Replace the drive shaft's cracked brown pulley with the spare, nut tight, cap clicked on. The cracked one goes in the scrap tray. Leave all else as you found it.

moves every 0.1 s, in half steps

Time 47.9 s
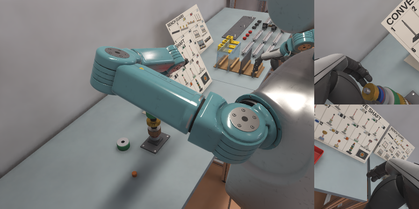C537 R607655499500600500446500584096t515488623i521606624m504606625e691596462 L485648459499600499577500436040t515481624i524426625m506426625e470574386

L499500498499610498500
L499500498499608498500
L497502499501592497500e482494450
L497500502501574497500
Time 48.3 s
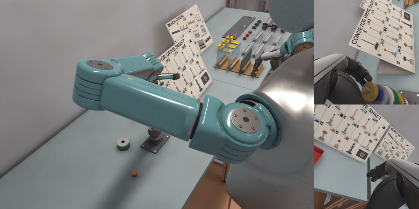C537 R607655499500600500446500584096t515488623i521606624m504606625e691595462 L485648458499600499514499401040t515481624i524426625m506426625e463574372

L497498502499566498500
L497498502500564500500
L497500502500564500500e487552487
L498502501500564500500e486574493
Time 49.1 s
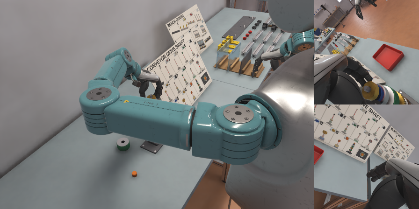C537 R607655499500600500446500584096t515488623i521606624m504606625e691596462 L485648459499600499419499441038t515479624i524427625m506427625e462593375

L501498502500596500500
L503500501500578500500t500496500i500504500m500505500
L501500502498552501500t500499500i500504500m500504500
L500500500499514503500t500491498i500504499m500504499
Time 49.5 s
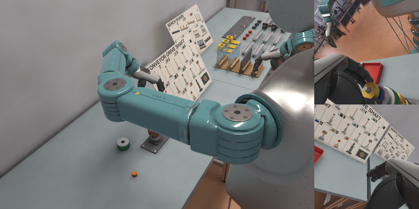C537 R607655499500600500446500584096t515488623i521606624m504606625e691596462 L485647459501600500401500485029t516476624i524432625m506433625e469596389

L500500500499478503500t501479494i499508498m500508497
L497500499499442503500t503470489i498513496m499512494e467490445
L498500501501418502500
L500498500501408502500t504471490i498515496m499514495
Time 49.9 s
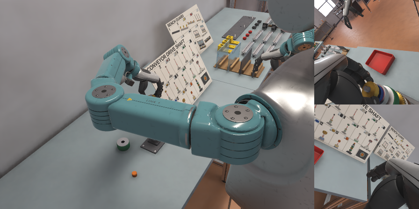C537 R607655499500600500446500584096t515488623i521606624m504606625e691596462 L485648459499600499413499450025t515473623i524432625m506434624e464595379

L500498500503406501500m500513495e472466430
L498498501502410499500
L500498500502418499500e491454468
L501498502502422499500t502474491i498513496m500511496
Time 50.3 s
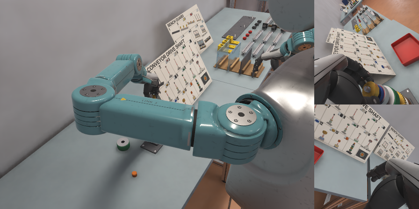C537 R607655499500600500446500584096t515488623i521606624m504606625e691595462 L485648458499600499467499406025t516473624i524433625m506434624e460587368

L501498502502424499500t502476492i498512496m500510496e501462494
L501498502500426500500t502478493i498511497m500509497
L501498502500426500500t502479494i498510497
L501498502502414499500t502480494m500509497e512492533
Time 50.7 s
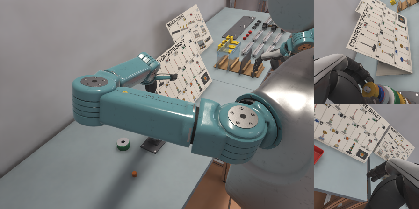C537 R607655499500600500446500584096t515488623i521606624m504606625e691595462 L485648458500600499521499402026t515474624i524433625m506433625e461582369

L501498502503400501500
L499498503501392502500t503480494e529494572
L499498503501388502500t503477493i498511497m500511496
L499498503501386502500t504473491i498513496m500512495
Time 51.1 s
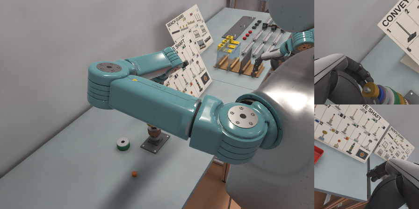C537 R607655499500600500446500584096t515488623i521606624m504606625e691595462 L485648458500600500584500445026t514474624i524433625m506433625e466581382

L499498503500386500500t504472490e553510587
L498498501498388501500t505472490m499512495
L498498501498388501500e566496577
L500500500498390501500e571480571
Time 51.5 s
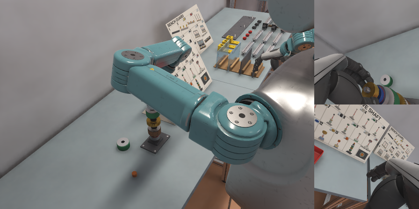C537 R607655499500600500446500584096t515488623i521606624m504606625e691596462 L485648459500600500597500522025t514474624i524433625m506434625e478583399

L500498500499396503500t505474492i498512497m500511496e569482560
L498498501498416501500t502487497i499506499m500505498
L498498501500440500500t499500500i500501500m501500500
L500498500500464500500t500501500i500499500m500499500
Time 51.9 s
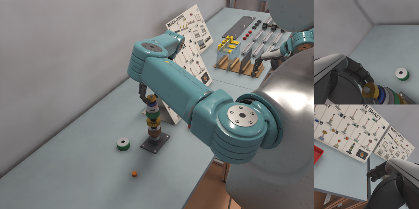C537 R607655499500600500446500584096t515488623i521606624m504606625e691595462 L485647459499600500572501569028t512475624i524433625m506432625e488582408

L500500500499484498500t501501500i500498500m500499500
Lt502501500i500498500m500499500
Lt502502500i500497500m500497500
L502500499t502505500i500495500m500494500
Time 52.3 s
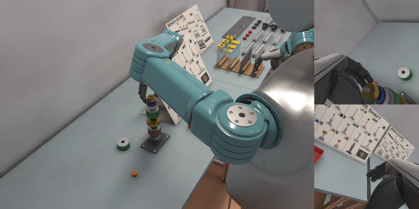C537 R607655499500600500446500584096t515488623i521606624m504606625e691595462 L485647459499600500569501572033t514478624i524430625m506429625e489583409

Lm500496500
hold
Lt500501500
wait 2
L503500501500516500500
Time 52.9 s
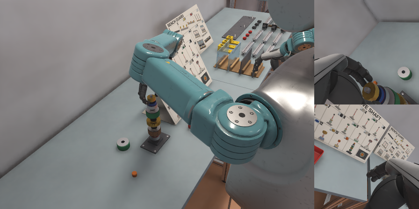C537 R607655499500600500446500584096t515488623i521606624m504606625e691595462 L485647459500600499569501572040t515481624i524426625m506426625e489583409

L503500501500536500500t500499500
L500500500500562500500e473474477
L499500498500582500500
L499500498500598500500e454462451
